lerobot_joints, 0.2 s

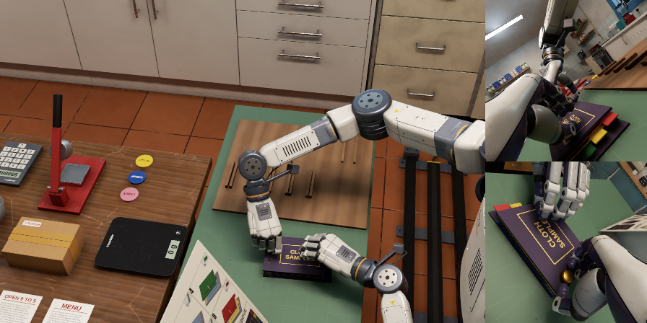R joints 73 38 -92 66 121 -76 -99, 554 -201 25, 0 0 -100, -46 89 0, 14, tips 18 27 106, 17 67 107, 6 44 74, -10 40 66, -21 39 59. L joints 17 4 -72 102 -52 -53 67, 443 -180 50, 63 -30 -71, -64 31 -70, 14, tips 15 -33 124, 21 -62 126, 4 -62 125, -12 -63 122, -28 -65 109. Torso joints 688. Base. Camera 378 761 1304, 17 -69 -71, -98 -20 -4
{"right_j1.pos": 73.5, "right_j2.pos": 38.2, "right_j3.pos": -91.5, "right_j4.pos": 65.8, "right_j5.pos": 121.3, "right_j6.pos": -76.4, "right_j7.pos": -98.6, "right_grip.pos": 14, "right_thumb_x.pos": 17.6, "right_thumb_y.pos": 26.5, "right_thumb_z.pos": 106.3, "right_index_x.pos": 17.4, "right_index_y.pos": 66.7, "right_index_z.pos": 107.3, "right_middle_x.pos": 6.0, "right_middle_y.pos": 43.6, "right_middle_z.pos": 74.0, "right_ring_x.pos": -9.6, "right_ring_y.pos": 40.4, "right_ring_z.pos": 66.0, "right_little_x.pos": -20.9, "right_little_y.pos": 39.1, "right_little_z.pos": 59.5, "left_j1.pos": 16.9, "left_j2.pos": 4.0, "left_j3.pos": -72.1, "left_j4.pos": 101.6, "left_j5.pos": -51.5, "left_j6.pos": -53.5, "left_j7.pos": 67.2, "left_grip.pos": 15, "left_thumb_x.pos": 15.0, "left_thumb_y.pos": -32.8, "left_thumb_z.pos": 124.4, "left_index_x.pos": 21.0, "left_index_y.pos": -62.4, "left_index_z.pos": 125.8, "left_middle_x.pos": 4.1, "left_middle_y.pos": -61.9, "left_middle_z.pos": 125.3, "left_ring_x.pos": -12.5, "left_ring_y.pos": -63.1, "left_ring_z.pos": 121.7, "left_little_x.pos": -27.5, "left_little_y.pos": -64.6, "left_little_z.pos": 109.2, "t1.pos": 687.8, "forward.pos": 0.0, "left.pos": 0.0, "turn_left.pos": 0.0}

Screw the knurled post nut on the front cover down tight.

{"right_j1.pos": 75.9, "right_j2.pos": 28.3, "right_j3.pos": -95.2, "right_j4.pos": 54.1, "right_j5.pos": 118.7, "right_j6.pos": -92.7, "right_j7.pos": -122.4, "right_grip.pos": 15, "right_thumb_x.pos": 17.6, "right_thumb_y.pos": 27.1, "right_thumb_z.pos": 106.8, "right_index_x.pos": 18.1, "right_index_y.pos": 66.9, "right_index_z.pos": 107.3, "right_middle_x.pos": 5.7, "right_middle_y.pos": 43.8, "right_middle_z.pos": 73.5, "right_ring_x.pos": -9.7, "right_ring_y.pos": 40.5, "right_ring_z.pos": 65.3, "right_little_x.pos": -21.2, "right_little_y.pos": 39.2, "right_little_z.pos": 59.3, "left_j1.pos": 16.9, "left_j2.pos": 4.0, "left_j3.pos": -72.1, "left_j4.pos": 100.0, "left_j5.pos": -51.8, "left_j6.pos": -53.0, "left_j7.pos": 68.0, "left_grip.pos": 40, "left_thumb_x.pos": 13.1, "left_thumb_y.pos": -8.6, "left_thumb_z.pos": 126.3, "left_index_x.pos": 21.0, "left_index_y.pos": -62.6, "left_index_z.pos": 125.9, "left_middle_x.pos": 4.1, "left_middle_y.pos": -61.9, "left_middle_z.pos": 125.3, "left_ring_x.pos": -12.5, "left_ring_y.pos": -63.7, "left_ring_z.pos": 121.8, "left_little_x.pos": -27.5, "left_little_y.pos": -64.5, "left_little_z.pos": 109.3, "t1.pos": 687.4, "forward.pos": 0.0, "left.pos": -0.1, "turn_left.pos": 0.0}
